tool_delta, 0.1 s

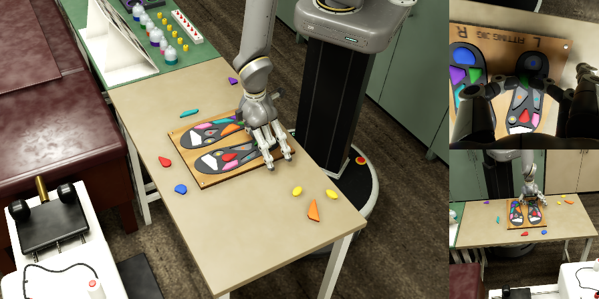R 97 963 967, 10 99 0, 51 -5 -86, 15, tips 0 -21 158, 30 107 171, 0 18 160, -30 106 171. Base. Camera 986, 0 72 69, 100 1 0

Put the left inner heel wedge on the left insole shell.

R501499502500490500485t500502499i500500500m500498499r500500500 B500500500
